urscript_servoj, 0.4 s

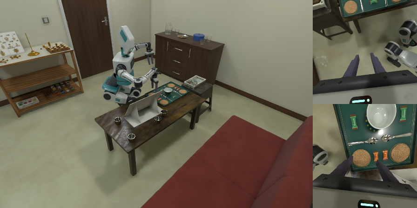R joints 82 41 -79 107 86 -97 33, 440 -163 99, 1 1 -100, 54 -84 0, 92. L joints 107 90 -81 129 108 -95 -3, 335 329 218, 18 -19 -96, -71 -71 0, 45. Torso joints 26. Base. Camera 633 -2028 1245, -7 80 -59, 99 10 2
servoj([1.4390, 0.7087, -1.3860, 1.8703, 1.4952, -1.6845, 0.5797]) # right
rq_move(71) # right
servoj([1.8723, 1.5704, -1.4144, 2.2544, 1.8879, -1.6546, -0.0450]) # left
rq_move(166) # left
set_torso([0.026])
set_base([0.000, 0.000, 0.0000])

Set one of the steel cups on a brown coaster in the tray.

servoj([1.4220, 1.0841, -1.3407, 2.0557, 1.5515, -1.6904, 0.5448]) # right
servoj([1.8712, 1.5703, -1.4156, 2.2560, 1.8852, -1.6538, -0.0440]) # left
set_torso([0.027])
set_base([0.000, 0.000, 0.0003])
